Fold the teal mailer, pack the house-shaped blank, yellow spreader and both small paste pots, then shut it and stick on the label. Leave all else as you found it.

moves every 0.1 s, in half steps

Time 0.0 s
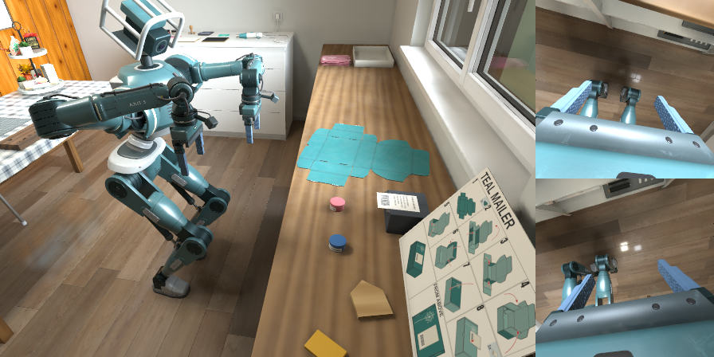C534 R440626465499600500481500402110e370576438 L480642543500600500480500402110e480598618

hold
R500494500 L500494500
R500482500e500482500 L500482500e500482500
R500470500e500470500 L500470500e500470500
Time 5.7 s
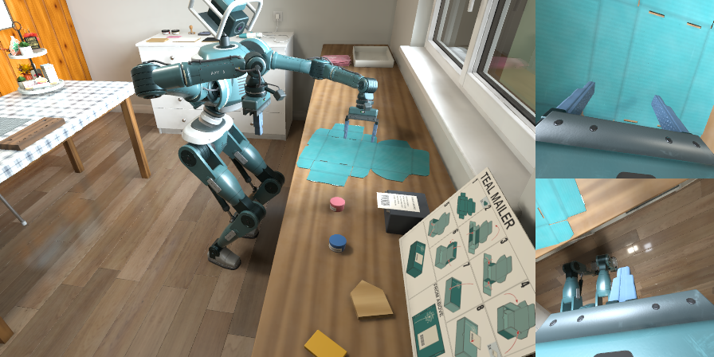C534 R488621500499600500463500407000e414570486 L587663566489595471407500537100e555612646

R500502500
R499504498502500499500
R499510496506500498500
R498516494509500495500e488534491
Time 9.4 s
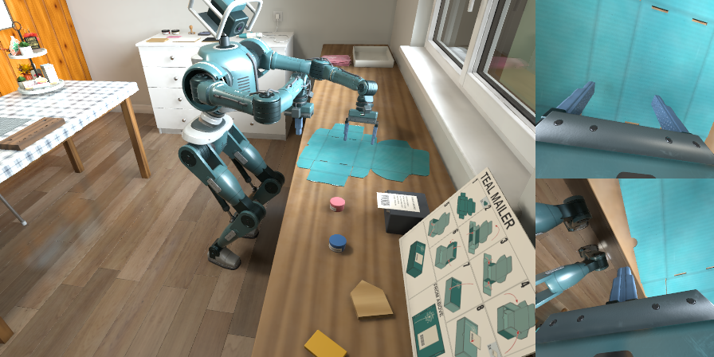C534 R525660571499600500593500462000e495601503 L588667566489595471407500537100e554613646

R506568498 L502536499
R504548499 L500524500
R503536500 L498522501
R502526499 L498524501
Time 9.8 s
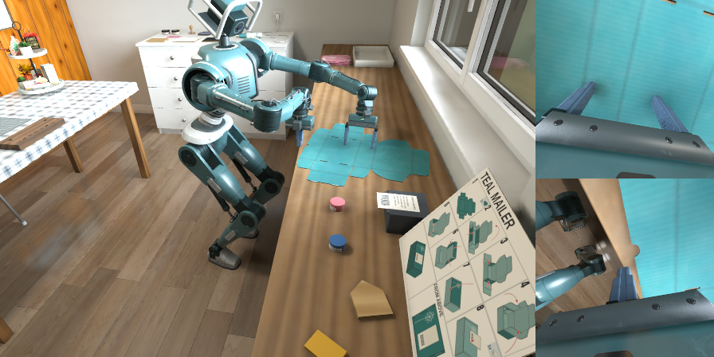C534 R526672570500600500593500463000e495607503 L588670566489595471407500537099e554615645

R500518500
R502508499
hold
hold
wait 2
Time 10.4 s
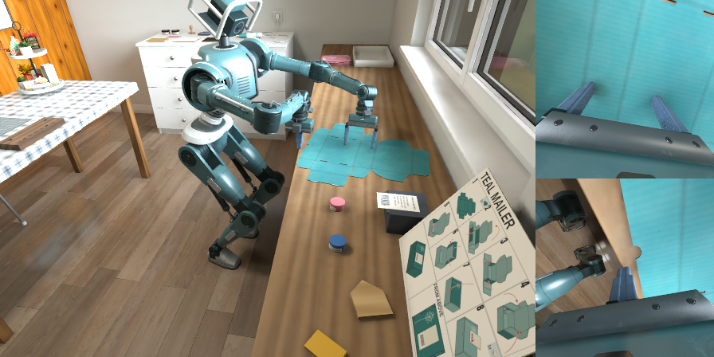C534 R525674570500600500593500463000e495609503 L588670566489595471407500537099e554615645

hold
R503502498
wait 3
R503504500
R503508500e502498503
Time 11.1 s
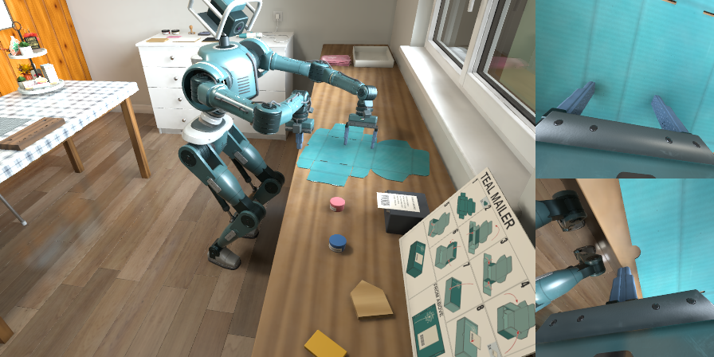C534 R526674570500600500593500463000e495609503 L588670566489595471407500537099e554615645

Re502498503
hold
hold
R509504498
R515502496 L500522500
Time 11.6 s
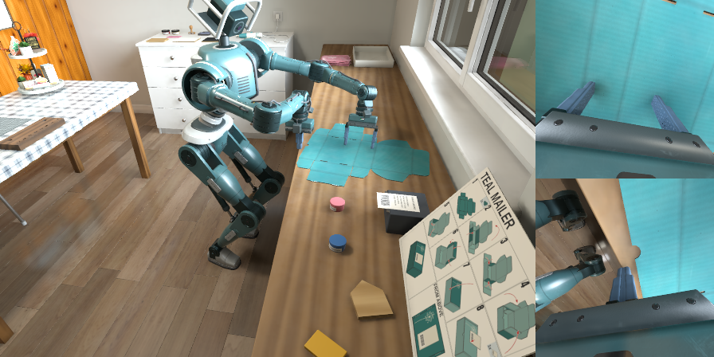C534 R526674570500600500593500463000e495608503 L588670566489595471407500537099e554615645

R521500494
R518496494
R513478494500498500500
R513456494
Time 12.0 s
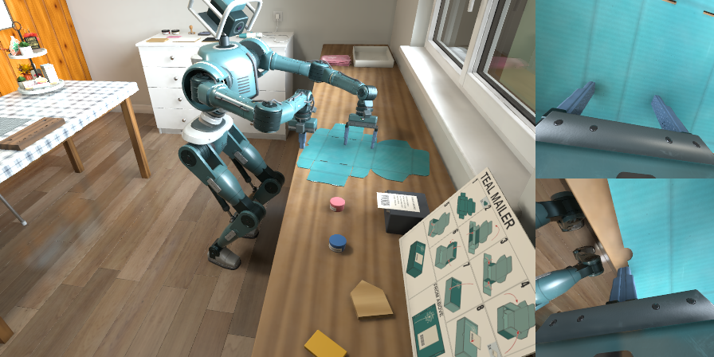C534 R529672569499600500593500464000e496607504 L588670566489595471407500537099e554615645

R523444490
R529448488503500500500
R539458485509500498500
R546468481518500494500
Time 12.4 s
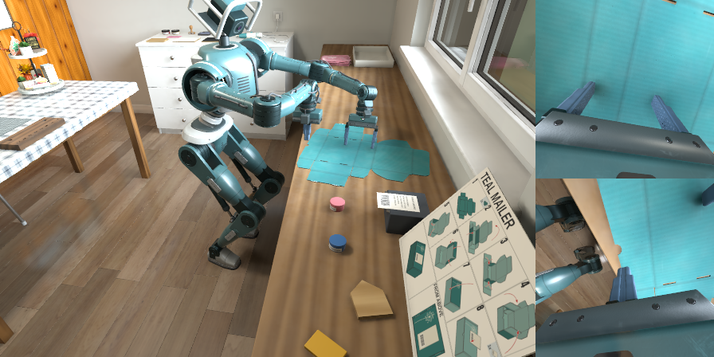C534 R534662567500600502593500464000e495602502 L588670566489595471407500537099e554615645

R551482478533500487500
R553496476545500483500e446528451
R555508477539500485500
R557516478524500491500
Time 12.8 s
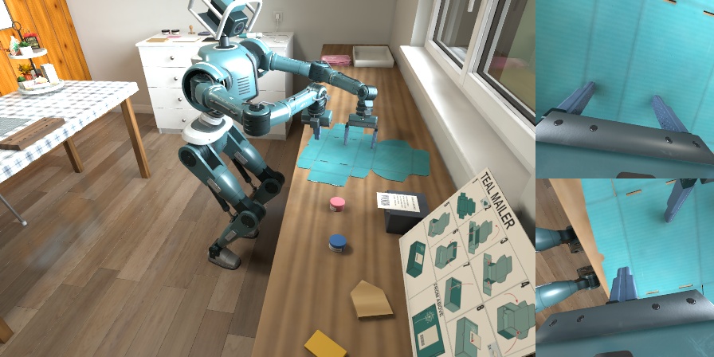C534 R545660562511596527593500463000e487607495 L588670566489595471407500537099e554615645

R549528482510500497500
R542536485
R525526490
R506508498
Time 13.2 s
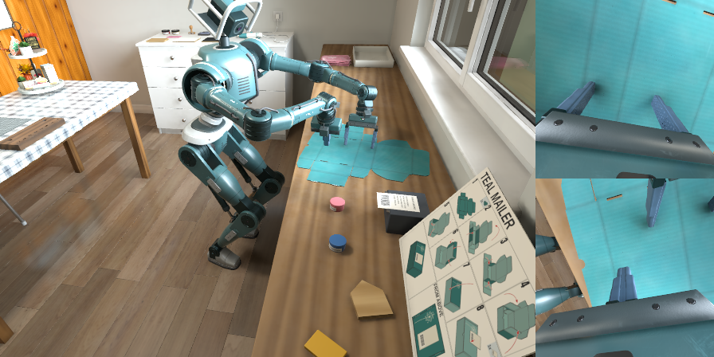C534 R553665559512594532593500464000e488611496 L588670566489595471407500537099e554615645

R469480512496500501500
R437458524490500503500
R418454532478500507500e502456496
R416462533473500511500e519448511
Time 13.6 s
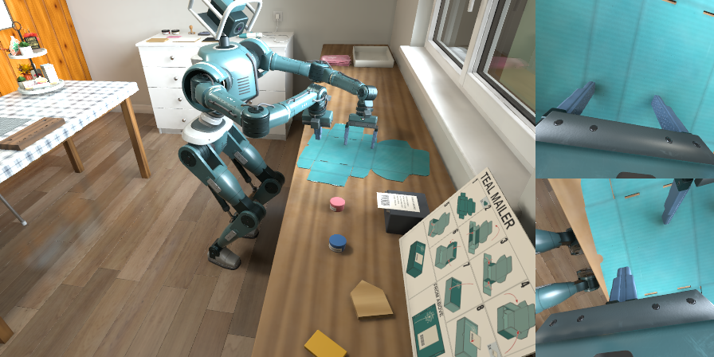C534 R542658564510596524593499464000e487606495 L588670566489595471407500537099e554615645

R446480522479500509500e518466514 Le499508498
R478494507
hold
hold
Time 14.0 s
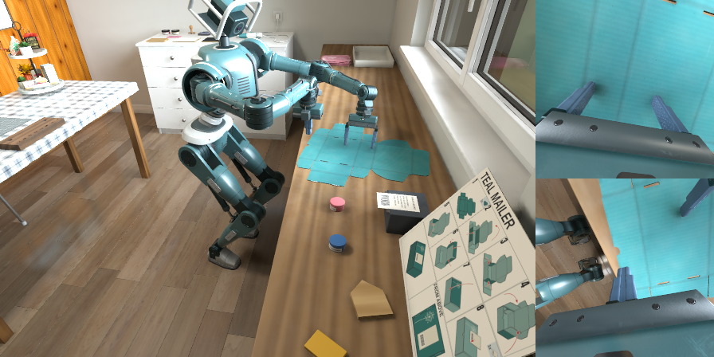C534 R535655567507599515593499464000e489601497 L588670566489595471407500537099e554615645

hold
hold
R503502500
hold
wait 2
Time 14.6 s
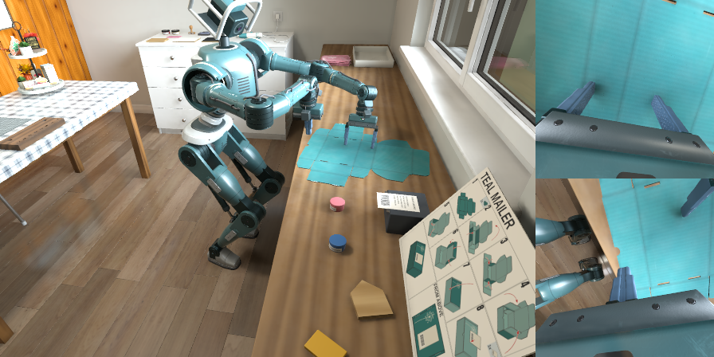C534 R535655567506599516593500464000e490601497 L588670566489595471407500537099e554615645

R466530514483502508500
R437558527470502514500
R450570524475500510500
R483566508488500504500
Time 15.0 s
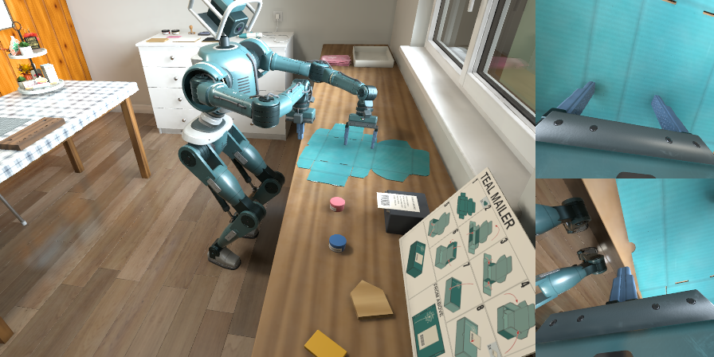C534 R526664571500600501593500463000e495603502 L588670566489595471407500537099e554615645

R500556497
R504544499
R504530499
R503520500
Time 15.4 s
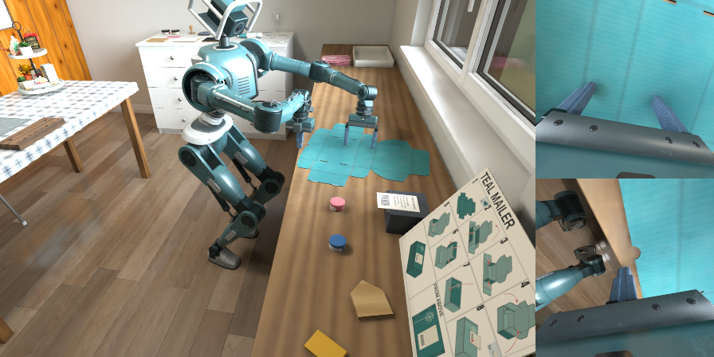C534 R526674571500600500593500463000e496608504 L588670566489595471407500537099e554615645

R502510499
R502510499
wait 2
R508506497
R514504492
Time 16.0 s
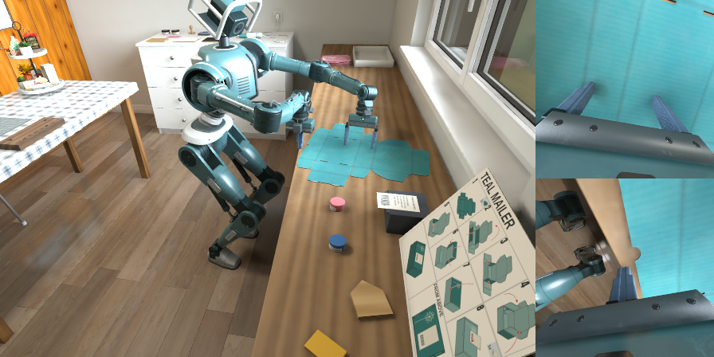C534 R526674570499600500593501464000e496608503 L588670566489595471407500537099e554615645

R520502490
R521498491
R518478494 L500522500
R515456493e503470500
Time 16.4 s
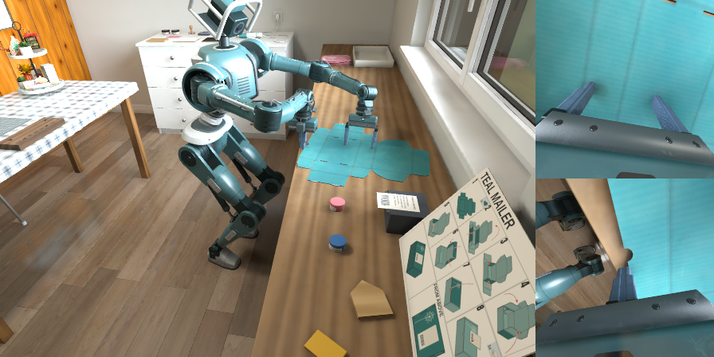C534 R529671569499600500593501463000e496608504 L588670566489595471407500537100e554615645

R524444491e503464500
R533446487502500499500e499466496
R539456485510498497500
R544466481519498492500
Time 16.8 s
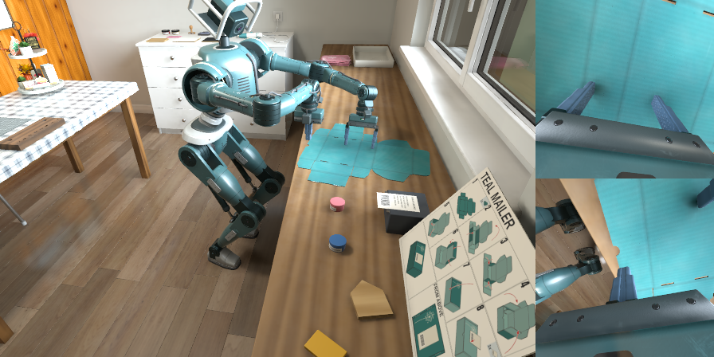C534 R536661566501600504593500464000e495602503 L589670566489595471407500536099e554615645

R551480478534500486500
R552496479545500483500
R555510477537500486500
R554516478522500493500
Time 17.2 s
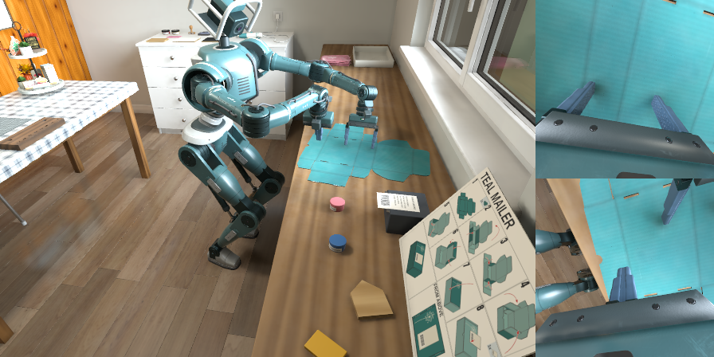C534 R547660562511595529593500464000e487607495 L589670566489595471407500537099e554615645

R549528482510500497500
R542534485
R525526490
R506508498497500500500
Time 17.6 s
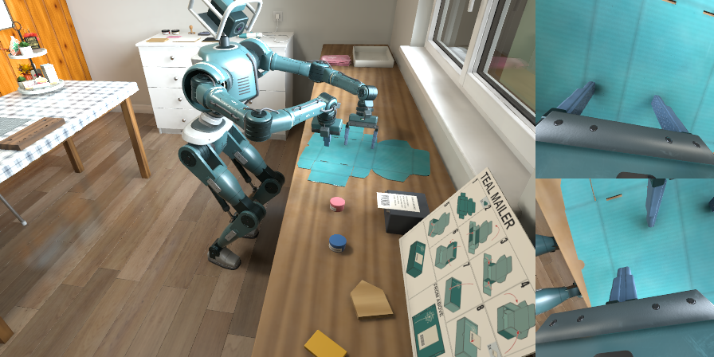C534 R554665559512594532593501464000e488611497 L589670566489595471407500537099e554615645

R469480512496500501500
R436458525490500503500e489466486
R416452533479502506500e503452498
R416462533473502511500e519448511
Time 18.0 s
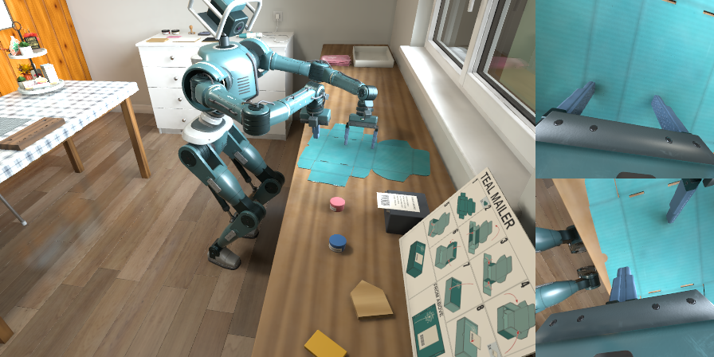C534 R540657565510597522593499463000e487605495 L589670566489595471407500536099e554615645

R443480522479500509500e517470515
hold
hold
hold
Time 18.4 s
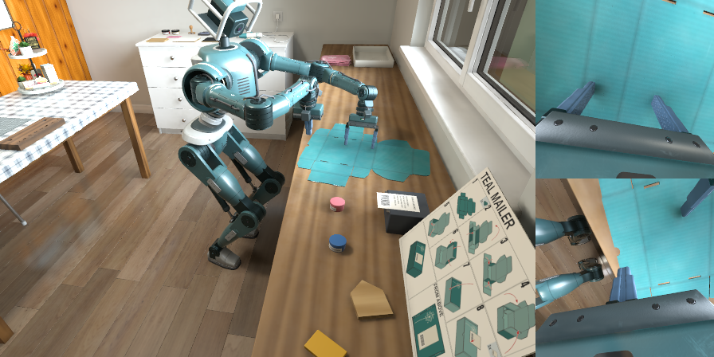C534 R535656566507599516593499464000e489602496 L589670566489595471407500537099e554615645

R467530516483500508500
R435556528468500515500
R447570524473500511500
R482566506488500504500
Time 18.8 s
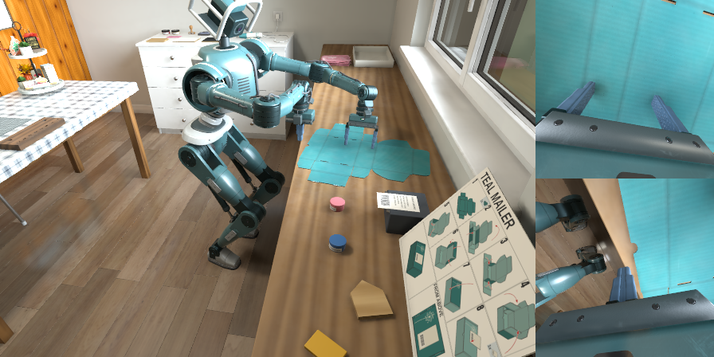C534 R526666571500600500593500464000e495603502 L589670566489595471407500537099e554615645

R499558498
R504542499
R503530500
R503520498
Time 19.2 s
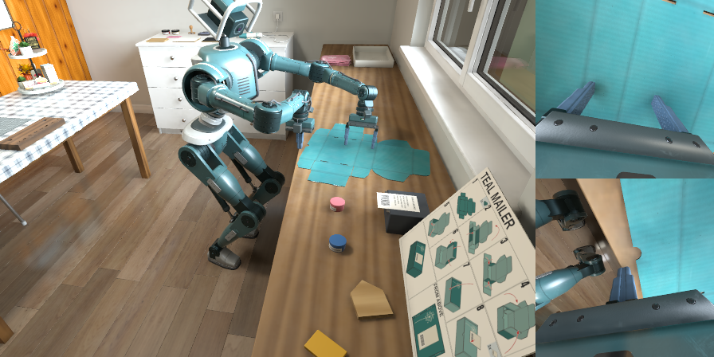C534 R526674570500600500593500464000e496608503 L589670566489595471407500537099e554615645

R502512499
hold
hold
R509506495
R515504490 L500522500
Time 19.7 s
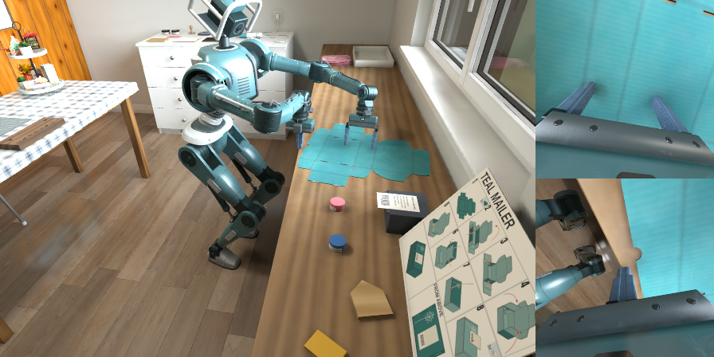C534 R526674570500600500593500464000e495608503 L589670566489595471407500537099e554615645

R523502487
R524498489e502492503
R521478491e502478499
R516456495
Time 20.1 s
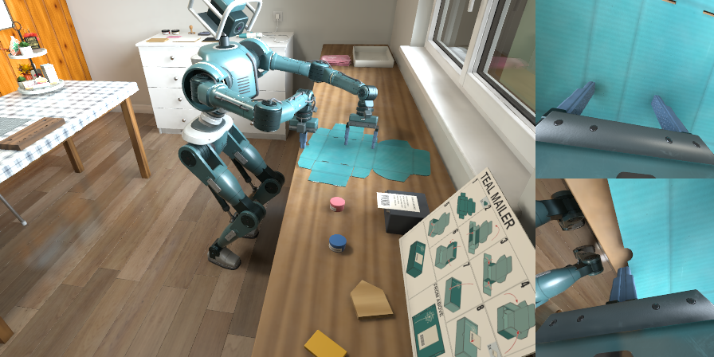C534 R530672568499600500593501464000e496607503 L589670566489595471407500536099e554615645

R524446491 L497522500501500502500
R534446488502500499500
R546452484511500494500
R554460481520500490500
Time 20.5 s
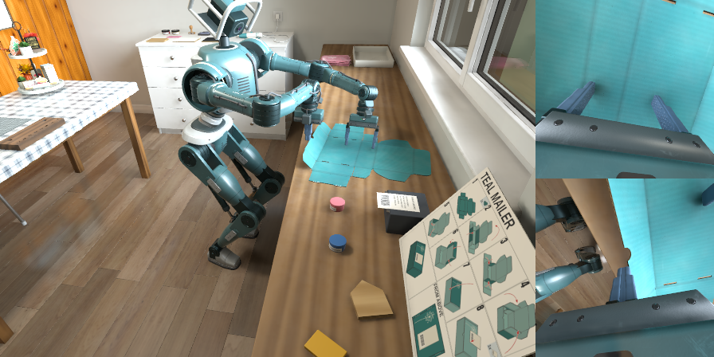C534 R535661566500600504593502464000e495602502 L589670566489595471407500536099e554615644

R560480479535500483500
R561498477545500480500
R561514475538502483500
R560524476523502490500
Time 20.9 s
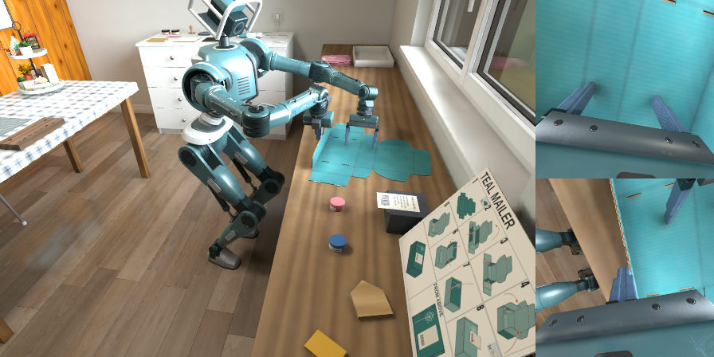C534 R547660562511595530593501464000e487607495 L589670566489595471407500536099e554615645

R554530478e505516506
R545538483e513512513
R527530489
R505516496
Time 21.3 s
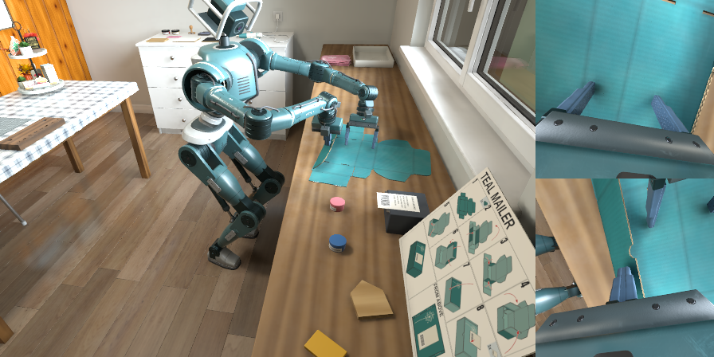C534 R554664559512594532593500464000e488610497 L589670566489595471407500536099e554615645

R469488512496500501500
R436466525489500506500
R416456533479500509500
R416460533473500511500
